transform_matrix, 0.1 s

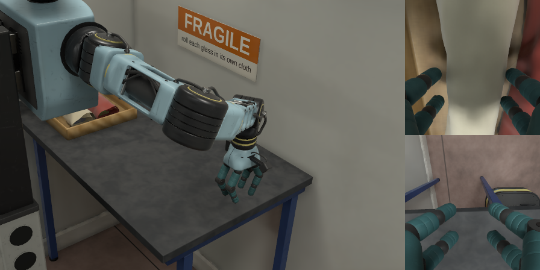R 340 -383 152, 0 0 -100, -100 0 0, 35, tips 18 -25 131, 19 25 131, -19 25 131, -19 -25 131. L 293 471 54, 0 0 -100, 100 2 0, 70, tips 18 44 132, 19 -42 131, -19 -42 132, -19 42 131. Base. Camera -395 -1102 896, 56 66 -50, 78 -62 5
right matrix: -0.003 -1.000 0.001 0.340 -1.000 0.003 0.000 -0.383 0.000 -0.001 -1.000 0.152; gripper: 0.035; thumb: 0.018 -0.025 0.131; index: 0.019 0.025 0.131; middle: -0.019 0.025 0.131; ring: -0.019 -0.025 0.131
left matrix: -0.021 1.000 -0.001 0.293 1.000 0.021 0.004 0.471 0.004 0.000 -1.000 0.054; gripper: 0.070; thumb: 0.018 0.044 0.132; index: 0.019 -0.042 0.131; middle: -0.019 -0.042 0.132; ring: -0.019 0.042 0.131
base: 0.000 0.000 0.000

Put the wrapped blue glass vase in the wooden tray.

right matrix: -0.003 -1.000 0.001 0.340 -1.000 0.003 0.001 -0.383 -0.001 -0.001 -1.000 0.152
left matrix: -0.020 1.000 -0.003 0.293 1.000 0.020 0.003 0.471 0.003 -0.003 -1.000 0.091; gripper: 0.077; thumb: 0.018 0.047 0.132; index: 0.019 -0.046 0.131; middle: -0.019 -0.047 0.131; ring: -0.019 0.047 0.131
